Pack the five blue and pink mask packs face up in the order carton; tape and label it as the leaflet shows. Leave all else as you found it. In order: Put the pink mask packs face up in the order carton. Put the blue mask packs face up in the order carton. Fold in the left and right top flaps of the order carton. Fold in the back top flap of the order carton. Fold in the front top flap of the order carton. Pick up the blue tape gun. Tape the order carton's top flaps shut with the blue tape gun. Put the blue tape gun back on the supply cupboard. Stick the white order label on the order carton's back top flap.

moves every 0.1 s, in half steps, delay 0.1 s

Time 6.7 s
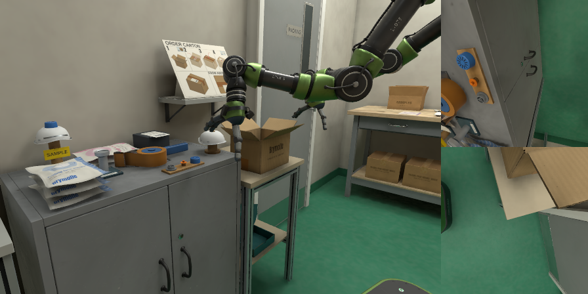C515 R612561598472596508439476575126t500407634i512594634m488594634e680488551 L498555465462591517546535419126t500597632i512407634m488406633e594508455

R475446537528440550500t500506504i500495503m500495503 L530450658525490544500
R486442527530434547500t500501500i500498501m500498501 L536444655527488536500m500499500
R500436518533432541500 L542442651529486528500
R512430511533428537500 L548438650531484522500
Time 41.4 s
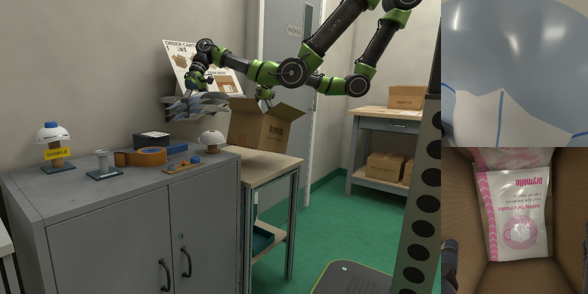C515 R546551578490599486573498431126t500425646i512587641m488587641e649513557 L477536507508600495431502427096t500557645i512445646m488444646e562500488

Rt500470478i500525473m500525473
Rt500467478i500521475m500521475
Rt500464477i500517478m500517478
Rt500463477i500514480m500515480
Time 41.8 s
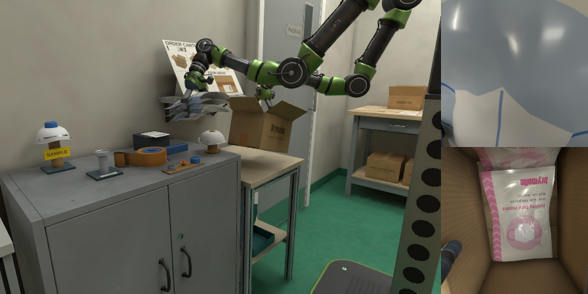C515 R546551578489599486573498431126t500429642i512592638m488592638e649513557 L477536507508600495431502427096t500557645i512445646m488444646e562500488

Rt500461475i500512481m500512481
Rt500460474i500512481m500512481
Rt500460470i500513481m500513481
Ri500513481m500513481
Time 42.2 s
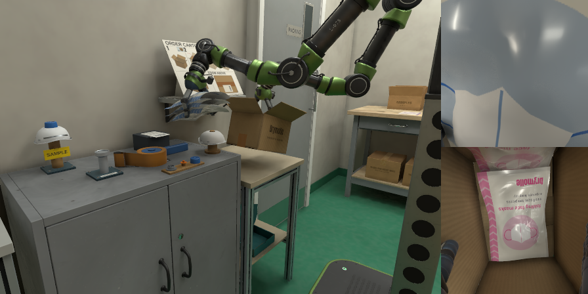C515 R546551578489599486573498431126t500423645i512586642m488586642e649513557 L477536507508600495431502427096t500557645i512445646m488444646e562500488

Rt500467470i500520476m500520476
Rt500470473i500522475m500522475
Rt500474475i500523474m500523474
Rt500476478i500523475m500523475
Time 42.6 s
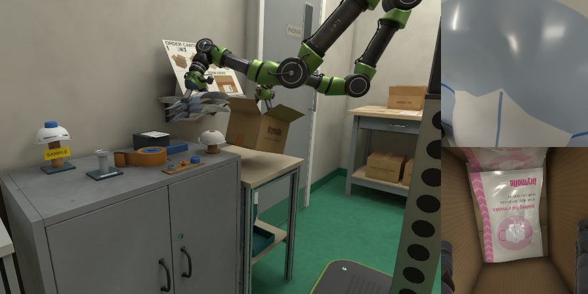C515 R546551578490599486573498431126t500417643i512580646m488580646e649513557 L477536507508600495431502427096t500557645i512445646m488444646e562500488

Rt500479481i500522475m500522475
Rt500479480i500521476m500521476
Ri500518477m500518477
Rt500475482i500513481m500513481
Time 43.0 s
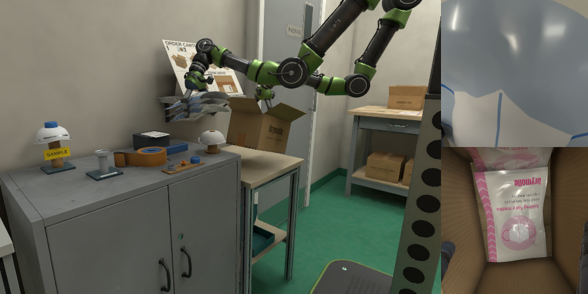C515 R546551578490599486573498431126t500422641i512585642m488585642e649513557 L477536507508600495431502427096t500557645i512445646m488444646e562500488

Rt500472482i500516478m500516478
Rt500469481i500513482m500513482
Rt500467479i500517478m500517478
Rt500466477i500513481m500513481
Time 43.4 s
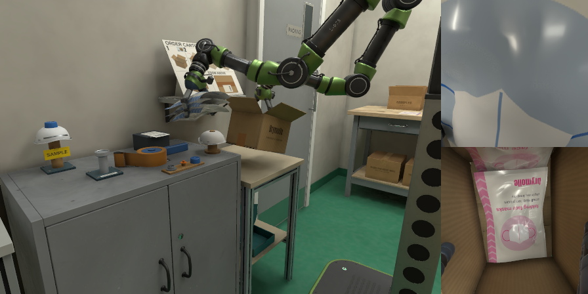C515 R546551578489599486573498431126t500422639i512585642m488585642e649513557 L477536507508600495431502427096t500557645i512445646m488444646e562500488

Rt500465473i500514481m500519476
Ri500519476m500519476
Rt500468472i500521476m500521476
Rt500470473i500522475m500522475
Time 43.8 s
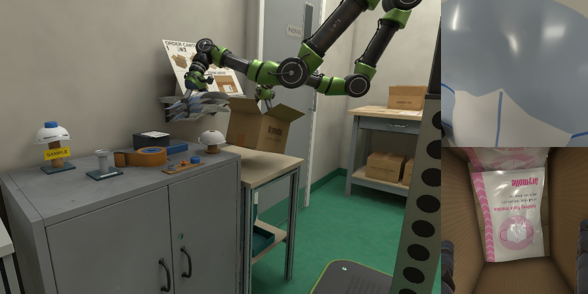C515 R546551578490599486573498431126t500419643i512581645m488581645e649513557 L477536507508600495431502427096t500557645i512445646m488444646e562500488

Rt500472475i500522475m500522475
Rt500475477i500521475m500521475
Rt500477480i500521476m500521476
Rt500479480i500520476m500520476
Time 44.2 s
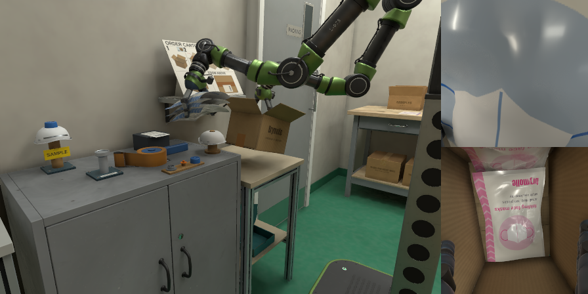C515 R546551578490599486573498431126t500420644i512582644m488582644e649513557 L477536507508600495431502427096t500557645i512445646m488444646e562500488

Ri500514481m500514481
Rt500475482i500514481m500514481
Rt500474483i500517478m500517478
Rt500472483i500513481m500514481
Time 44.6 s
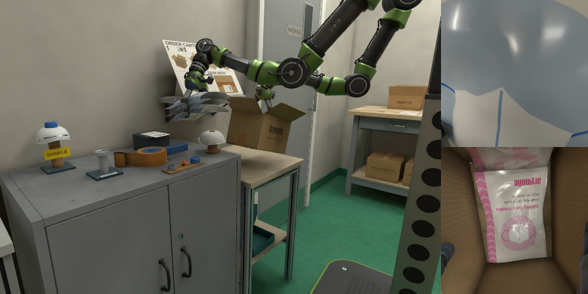C515 R546551578490599486573498431126t500423638i512585642m488585642e649513557 L477536507508600495431502427096t500557645i512445646m488444646e562500488

Rt500470482i500517478m500517478
Rt500468480i500514482m500514482
Rt500466477i500514481m500514481
Rt500464472i500519477m500519477
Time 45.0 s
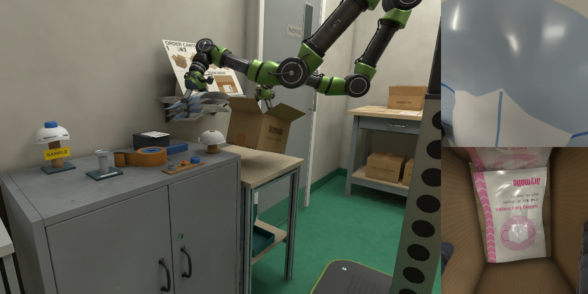C515 R546551578490599486573498431126t500421641i512584643m488584643e649513557 L477536507508600495431502427096t500557645i512445646m488444646e562500488

Rt500465468i500521475m500521475
Rt500467470i500522475m500522475
Rt500469472i500523475m500523475
Rt500471474i500523475m500523475
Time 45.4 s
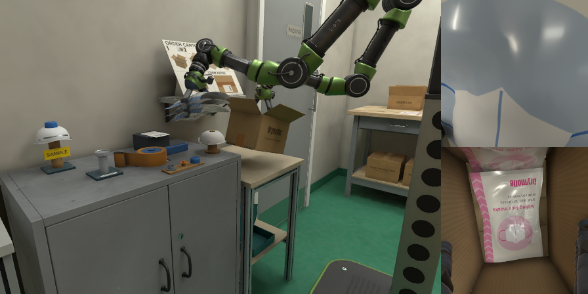C515 R546551578490599486573498431126t500417642i512580646m488580646e649513557 L477536507508600495431502427096t500557645i512445646m488444646e562500488

Rt500473476i500523475m500523475
Rt500476478i500523475m500523475
Rt500479480i500523475m500523475
Rt500480480i500521475m500521475
Rt500478482i500519477m500519477
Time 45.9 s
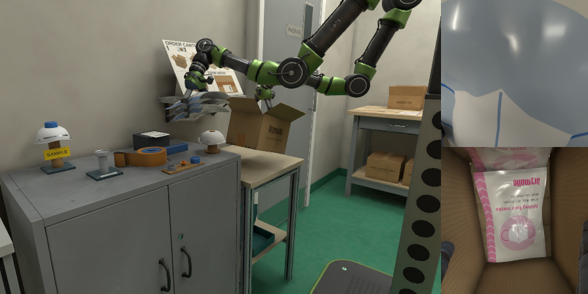C515 R546551578490599486573498431126t500422641i512585643m488585643e649513557 L477536507508600495431502427096t500557645i512445646m488444646e562500488

Rt500474483i500517478m500517478
Rt500473484i500513482m500513482
Rt500470482i500516478m500516478
Rt500469480i500513481m500513481
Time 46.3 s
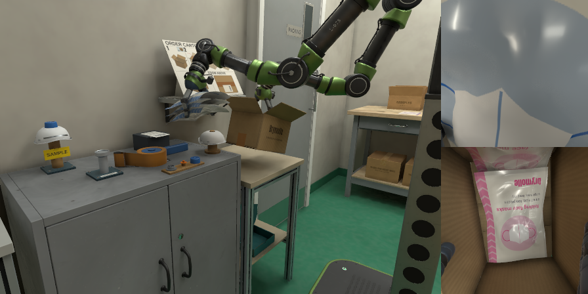C515 R546551578489599486573498431126t500422639i512585642m488585642e649513557 L477536507508600495431502427096t500557645i512445646m488444646e562500488

Rt500467479i500517478m500517478
Rt500465476i500518477m500518477
Rt500464471i500519476m500519476
Rt500463467i500520476m500520476
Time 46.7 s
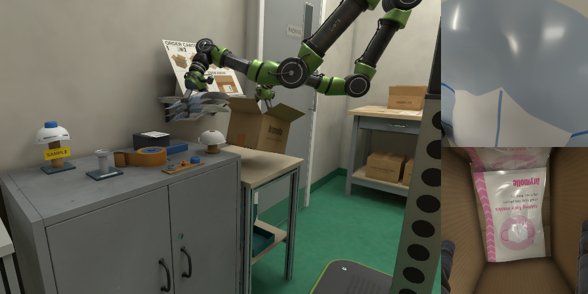C515 R546551578490599486573498431126t500420644i512582644m488582644e649513557 L477536507508600495431502427096t500557645i512445646m488444646e562500488

Rt500465469i500521476m500521476
Rt500468471i500522475m500522475
Rt500470473i500522475m500522475
Rt500472475i500522475m500522475
Rt500473476i500522475m500522475
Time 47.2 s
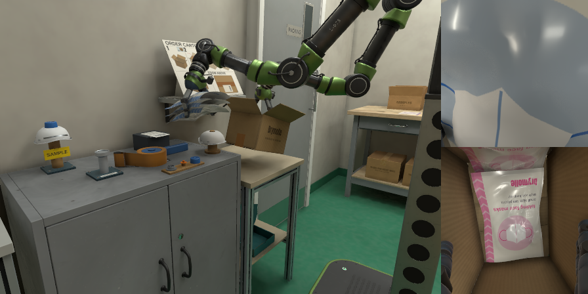C515 R546551578490599486573498431126t500418643i512581645m488581645e649513557 L477536507508600495431502427096t500557645i512445646m488444646e562500488

Rt500475477i500522475m500522475
Rt500477479i500521476m500521476
Rt500477481i500519477m500519477
Rt500475482i500518477m500518477
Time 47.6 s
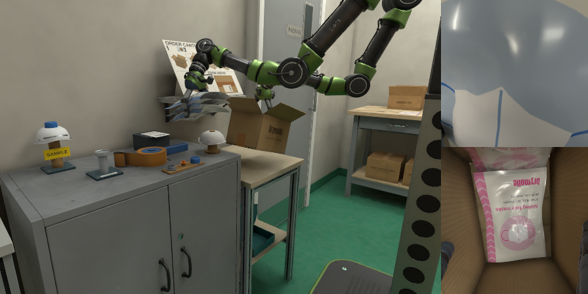C515 R546551578490599486573498431126t500421640i512584643m488584643e649513557 L477536507508600495431502427096t500557645i512445646m488444646e562500488

Rt500471481i500514481m500514481
Rt500469480i500517478m500517478
Rt500467478i500514481m500514481
Rt500466476i500514481m500514481
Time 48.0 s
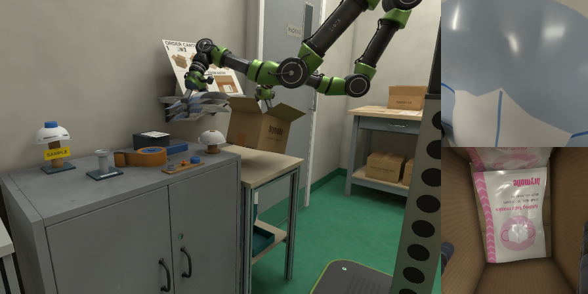C515 R546551578489599486573498431126t500421639i512584643m488584643e649513557 L477536507508600495431502427096t500557645i512445646m488444646e562500488

Rt500464472i500519477m500519477
Ri500520476m500520476
Rt500469472i500523475m500523475
Rt500471474i500523475m500523475
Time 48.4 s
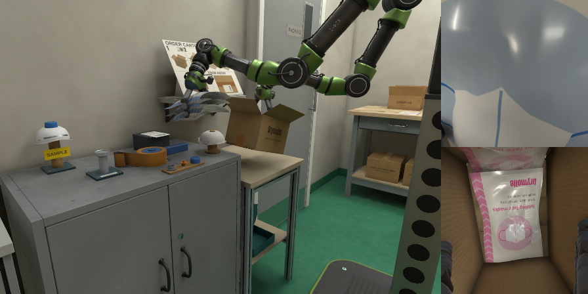C515 R546551578490599486573498431126t500417642i512580646m488580646e649513557 L477536507508600495431502427096t500557645i512445646m488444646e562500488

Rt500473475i500523474m500523474
Rt500474476i500523474m500523474
Rt500477479i500522475m500522475
Rt500479480i500521476m500521476
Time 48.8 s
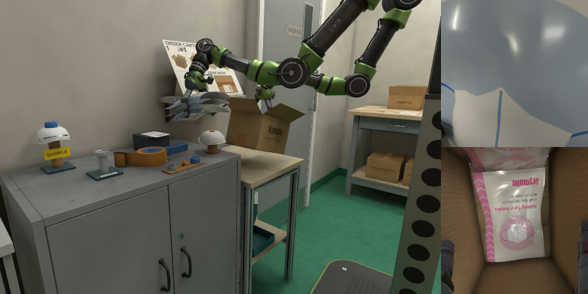C515 R546551578490599486573498431126t500420643i512583644m488583644e649513557 L477536507508600495431502427096t500557645i512445646m488444646e562500488

Rt500478482i500519477m500519477
Rt500476483i500514481m500514481
Rt500473483i500516478m500517478
Rt500471482i500513481m500513481
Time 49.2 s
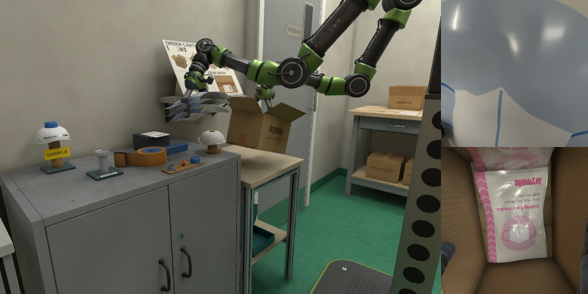C515 R546551578489599486573498431126t500423639i512586642m488586642e649513557 L477536507508600495431502427096t500557645i512445646m488444646e562500488

Rt500469481i500517478m500517478
Rt500467479i500513481m500513481
Rt500465476i500518477m500518477
Rt500463471i500514481m500514481
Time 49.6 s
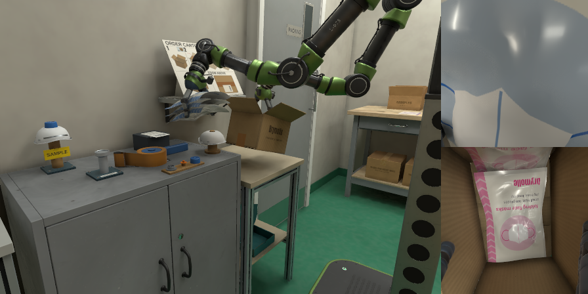C515 R546551578490599486573498431126t500421643i512584643m488584643e649513557 L477536507508600495431502427096t500557645i512445646m488444646e562500488

Rt500464468i500520476m500520476
Rt500467470i500521475m500521475
Rt500470473i500522475m500523475
Rt500472475i500523475m500523475
